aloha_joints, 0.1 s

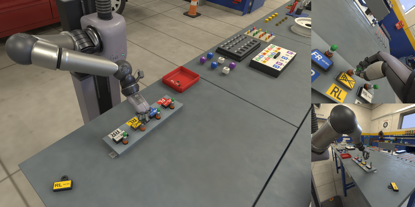R joints 141 58 38 132 65 58 -99, 451 -158 929, 0 0 -100, 100 -6 0, 4, tips 12 29 105, 20 45 106, 5 48 105, -9 36 47. Torso joints 715. Base. Camera 852 -548 1524, -49 55 -68, 72 69 4
[2.463, 1.015, 0.656, 2.309, 1.142, 1.012, -1.726, 0.06, 0.012, 0.029, 0.105, 0.020, 0.045, 0.106, 0.005, 0.048, 0.105, -0.009, 0.036, 0.047, 0.715, 0.000, 0.000, 0.000]

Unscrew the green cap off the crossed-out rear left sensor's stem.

[2.469, 1.015, 0.659, 2.305, 1.155, 1.014, -1.733, 0.00, 0.013, 0.040, 0.101, 0.018, 0.039, 0.104, 0.005, 0.043, 0.103, -0.009, 0.036, 0.047, 0.715, 0.000, 0.000, 0.000]
